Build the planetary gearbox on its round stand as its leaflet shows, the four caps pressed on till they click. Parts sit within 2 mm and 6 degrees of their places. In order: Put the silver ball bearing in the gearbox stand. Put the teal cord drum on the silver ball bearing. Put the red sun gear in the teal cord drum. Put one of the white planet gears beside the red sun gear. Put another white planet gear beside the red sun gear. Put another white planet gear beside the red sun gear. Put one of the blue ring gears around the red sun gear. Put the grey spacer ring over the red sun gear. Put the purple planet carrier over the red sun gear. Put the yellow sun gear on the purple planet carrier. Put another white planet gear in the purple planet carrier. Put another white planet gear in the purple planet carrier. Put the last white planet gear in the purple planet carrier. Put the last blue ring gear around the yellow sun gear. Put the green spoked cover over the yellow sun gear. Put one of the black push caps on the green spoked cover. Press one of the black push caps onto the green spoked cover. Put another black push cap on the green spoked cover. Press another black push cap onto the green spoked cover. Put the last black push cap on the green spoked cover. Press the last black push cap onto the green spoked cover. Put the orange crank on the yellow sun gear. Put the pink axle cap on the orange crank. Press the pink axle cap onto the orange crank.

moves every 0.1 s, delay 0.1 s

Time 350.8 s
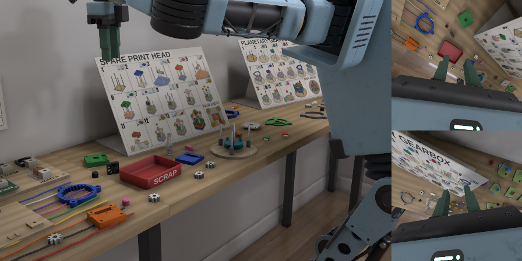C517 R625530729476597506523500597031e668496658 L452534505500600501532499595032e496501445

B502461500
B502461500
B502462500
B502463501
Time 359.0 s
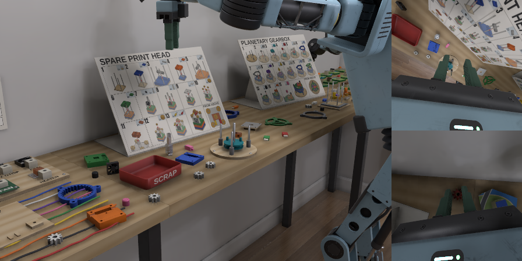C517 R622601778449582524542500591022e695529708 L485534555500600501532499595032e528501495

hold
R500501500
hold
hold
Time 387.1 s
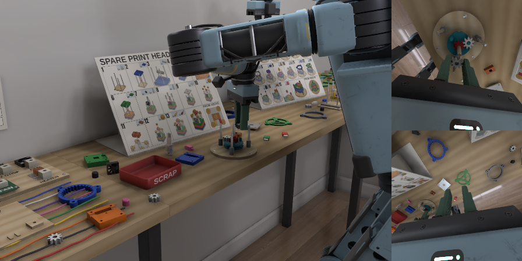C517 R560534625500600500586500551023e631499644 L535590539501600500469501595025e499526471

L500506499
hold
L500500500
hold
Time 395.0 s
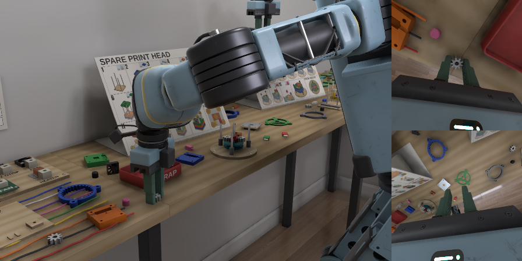C517 R561534625500600500586500551023e632499644 L479606460500600500543500590025e512522397

hold
hold
L500488499
L500473499500501500500
L502458502500505500500e503483493
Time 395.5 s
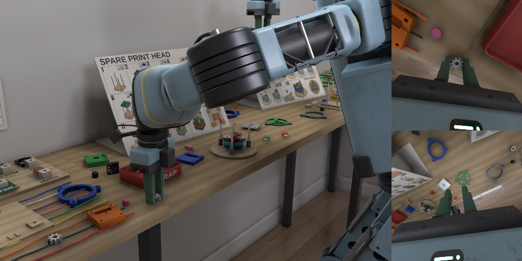C517 R560534625500600500586500551023e631499644 L479604460500600500543500590025e512521396

L506453506500511500500e501482496
L513452517500517500500
L522457528499522499500
L529471537499527499500
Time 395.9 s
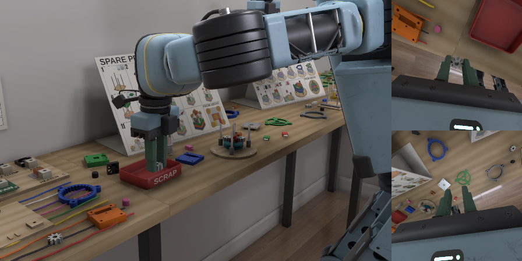C517 R560534625500600500586500551023e631499644 L482585463500600501557500582025e513514394

L534487543500529499500
L537497548500528500500e478500535
L539501551500527500500e476500543
L540502552500526500500
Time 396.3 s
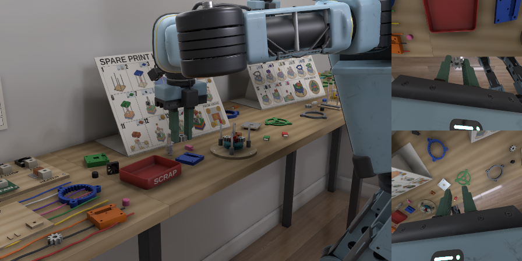C517 R560534625500600500586500551023e631499644 L496577481500600500585500553025e505513406

L541503552500526499500
L541503552500526499500
L540503550500524499500
L534502542501521500500e494502554
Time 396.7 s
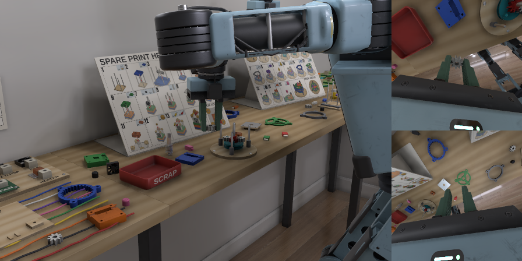C517 R560534625500600500586500551023e631499644 L513578504501600499599499516025e496515429

L525501532501516500500
L513501518500509500500
L505501506
hold
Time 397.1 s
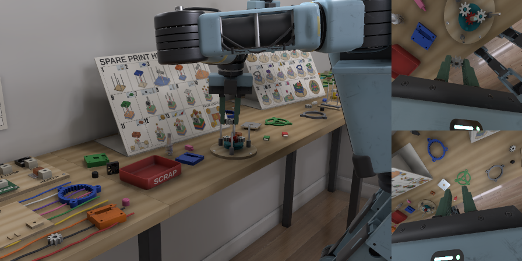C517 R560534625500600500586500551023e631499644 L525579518501600499600499492025e494516447

hold
B500500499
B500499489
B501498471
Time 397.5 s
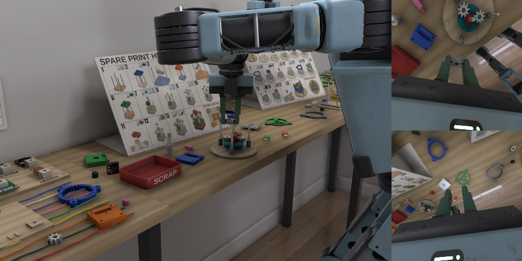C517 R561534625500600500586500551023e632499644 L525579518501600499600499491025e494516448

B501498456
B501498453
B501498461
B501499478
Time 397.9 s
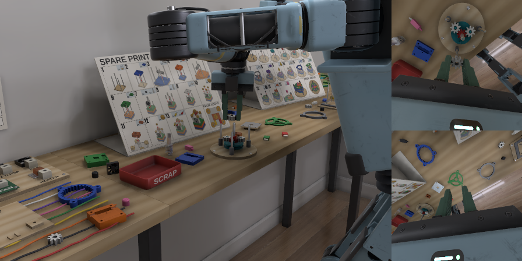C517 R575534631500600500591500542023e647499642 L527579529501600499598499481025e489516462

hold
hold
hold
hold
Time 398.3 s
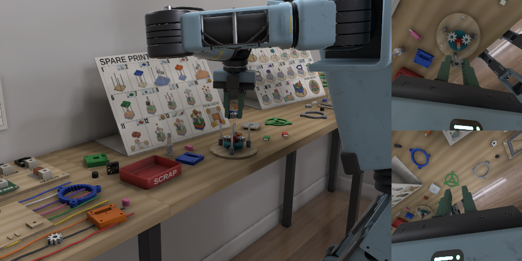C517 R580534632500600500592500538023e653499641 L528579532501600499597499477025e488516467

hold
hold
hold
L500506500
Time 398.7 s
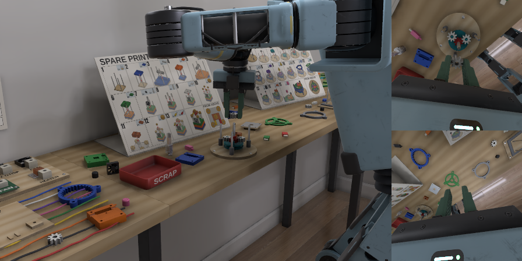C517 R580534632500600500592500538023e653499641 L528579532501600499597499477025e488516467

L501511500
L501509500501500500500
hold
hold
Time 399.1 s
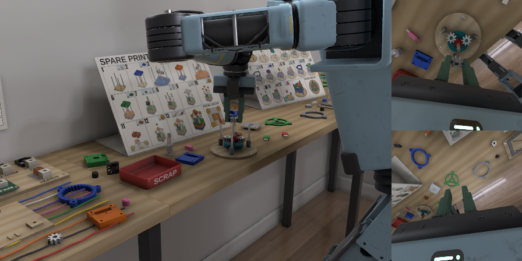C517 R580534632500600500592500538023e653499641 L529582532501600500597499477025e488518467

hold
L500512499499501500500
L500524498499502500500
L500530498500502500500
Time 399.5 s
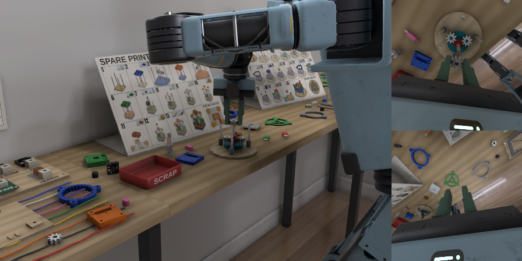C517 R580534632500600500592500538023e653499641 L529585532501600499597499476025e488519467

L500528500
L500517500
L500506500
hold
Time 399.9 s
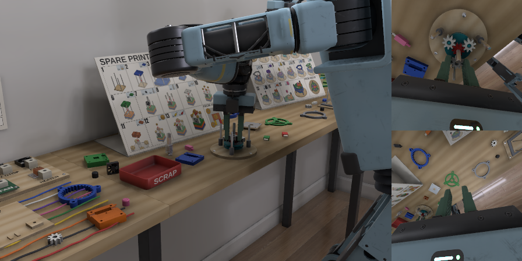C517 R579534632500600500592500538023e653499641 L529594532501600500597499475025e489525467

L500500500
hold
L500502500
L500505500
L500506500
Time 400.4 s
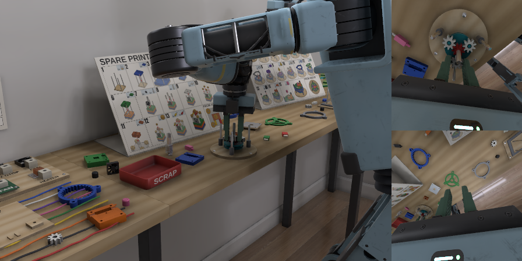C517 R580534632500600500592500538023e653499641 L529595532501600499597499475025e489525467

L500505500500501500500
L500506500
L500506500
hold
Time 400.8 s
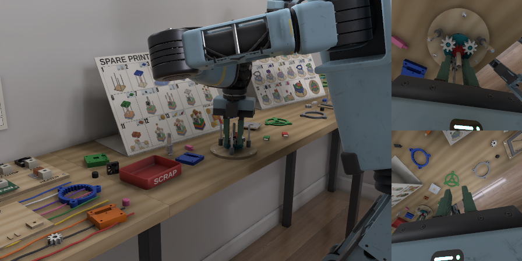C517 R580534632500600500592500538023e653499641 L529598531501600499596499474025e489526467

hold
hold
L500500500500500500510
L500500500500500500508
hold
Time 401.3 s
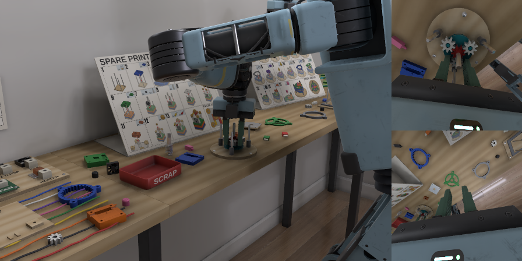C517 R580534632500600500592500538023e653499641 L529598531501600499596499474034e490527467

hold
L500494500
L500484500
L500473500
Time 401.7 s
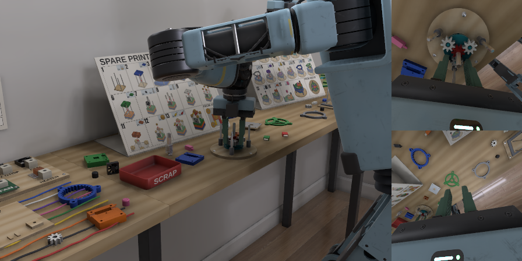C517 R580534632500600500592500538023e653499641 L529596532501600500596499474033e489526467

L500466500
L500465500
L500471500
L500481500
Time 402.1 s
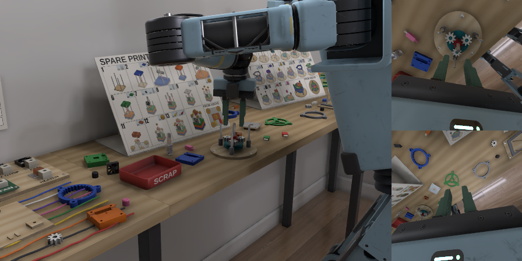C517 R580534632500600500592500538023e653499641 L529582532500600500597499474033e488519467

L500491500
hold
hold
R489514500500496500509
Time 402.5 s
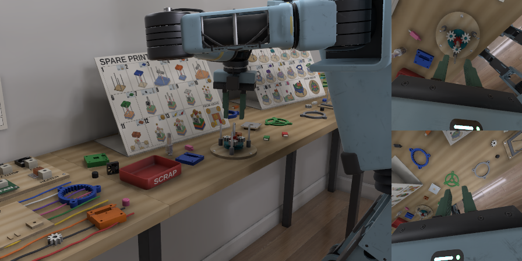C517 R580534632500600500592500538023e653499641 L529579532501600499597499474033e488516466

R477529500500493500523
R466542500500490500500
R460548500500487500516
R458552500500486500500
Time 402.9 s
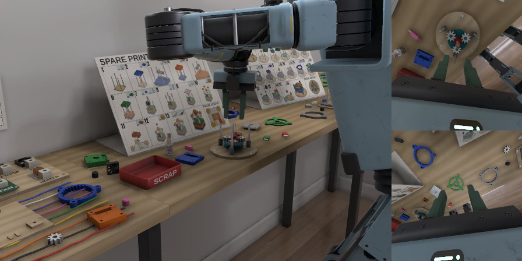C517 R569547632501600500587500549052e646501643 L529579532501600499597499474033e488516467

R457552500501486501514e461513500
R457553500501486501500e459514497
R457552501500486501514
R457552501500487501500
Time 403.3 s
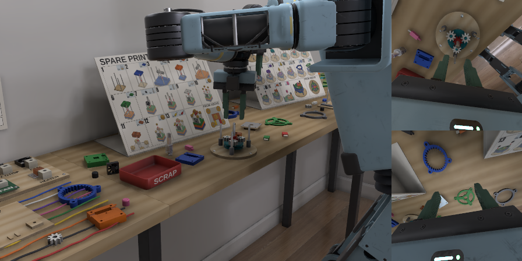C517 R551570633501600500575500566079e628508643 L529579532500600499597499474033e488517467

R459552500501487501509
R464543500501489501500
R472533500501491501500
R484518500
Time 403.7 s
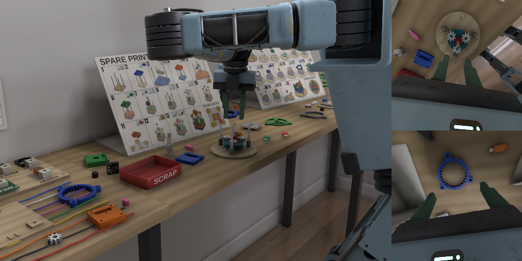C517 R534590633501600500563500578095e610517638 L528579532501600499597499474033e488516467

R495506501
R500500501500500500500
hold
hold
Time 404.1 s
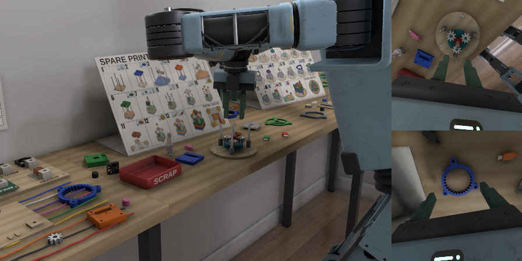C517 R532593633500600500560500580095e606520636 L529579532500600499596499474033e488516467

R499510503
R499521506500499501500
R499525505
R499523502
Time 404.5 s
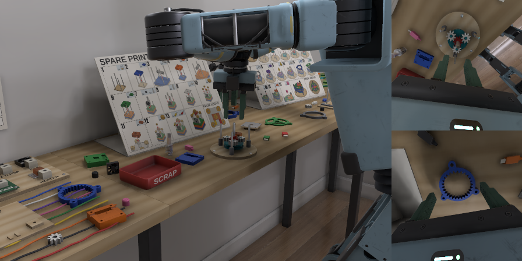C517 R532599634500600500560500580095e605522635 L529579531501600499596499474033e488516466

R499517500
R500512500
R500505501
hold
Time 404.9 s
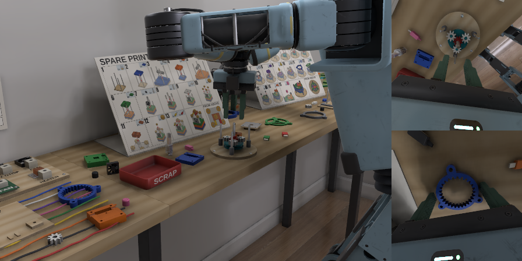C517 R531605635500600500560500580095e604526634 L529579531501600499597499474033e488516466

hold
R501502500500500500460
R501502500500500500460
R500502499499500500460
R499502499499500500490
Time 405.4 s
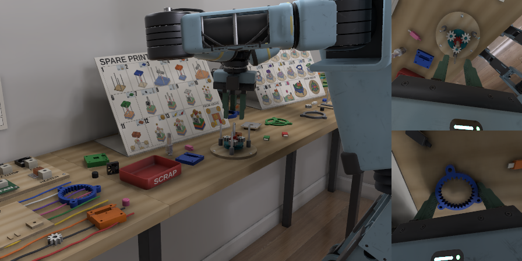C517 R532605635500600501560499580083e604526634 L529579532501600499596499474033e488516467

R499502499499500500490
R500502499500500500490
hold
hold
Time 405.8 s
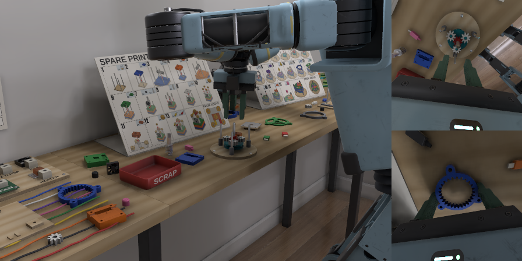C517 R532605635500600501560499580083e604526634 L529579531501600499596499474033e488517466

hold
hold
R500488499 L492493492500492500500
R501474498 L484485483500483500500
R504459495500501501500 L477479476500476500500
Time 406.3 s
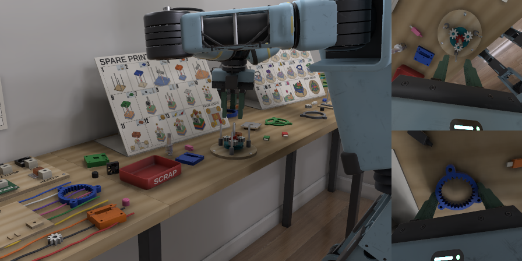C517 R532602635500600501560500580083e604525634 L526577529501600499598499482033e488516465

R511454490499502500500e515475510 L475477472500472500500e498484460
R519449485499503500500 L473475470500470500500
R525447479500504499500 L472474471500470500500
R525449470500504499500 L473475471500471500500
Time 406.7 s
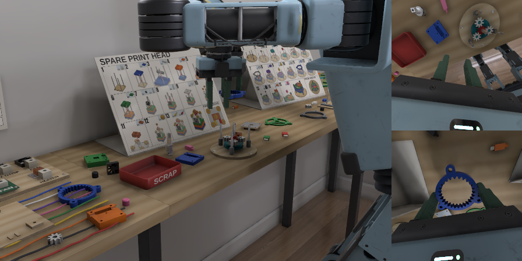C517 R537582630499600500563500578083e611515638 L515567517501600500597499523033e487510448

R521454463500505499500 L473475470500471500500
R511469451499505499500 L472476470499470500500
R501484441499505499500e480490494 L472475471500470500500
R491501438500505499500e467497489 L472475471500471500500
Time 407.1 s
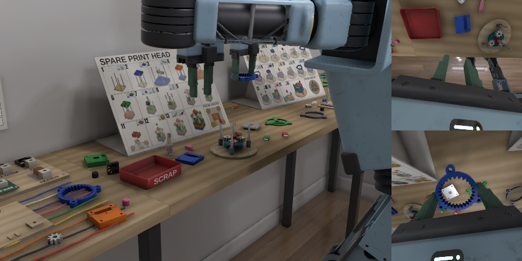C517 R544565612500600501568500573083e616508640 L503556505501600500578500563033e490506431

R485512439500505500500e459504484 L472475470500471500500
R483519439499505500500e456509480 L472476470500471500500
R482519440499504500500e455510475 L473476471500471500500
R481518441500504500500e455511471 L473474471499471500500
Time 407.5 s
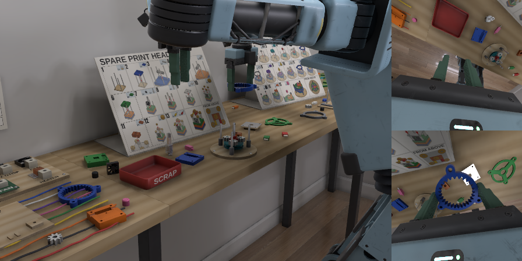C517 R538571585500600501573499568083e600508634 L491545492501600500543499590033e495503417

R482518443500504500500e457511468 L473475471499471500500
R486517451499503500500 L476480475500475500500
R489511463499503501500 L481483480500480501500
R494506480 L490490489500489501500
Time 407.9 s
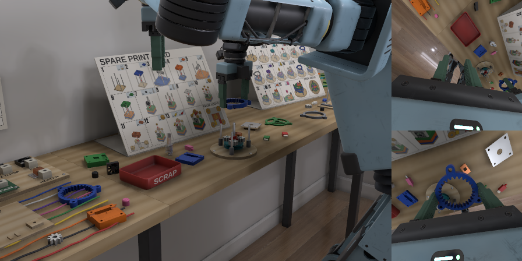C517 R530578563501600501577499564083e582513621 L480535480501600500504500600033e500501409

R498502494500500500500
L500500501499500500500
hold
L500501500500500500500
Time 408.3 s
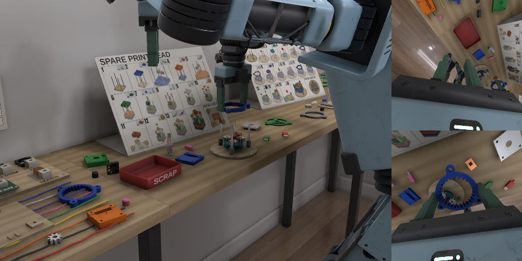C517 R529579560501600501577499564083e578514617 L478533479500600500498500600033e501500408

B499500501
B495501511
B487503529
B479505544
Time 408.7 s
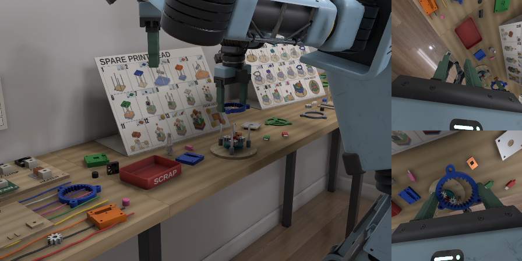C517 R529579557501600500576499565083e578514616 L480534475500600500496500600033e502500407

B476506549
B479505542
B487503525
hold
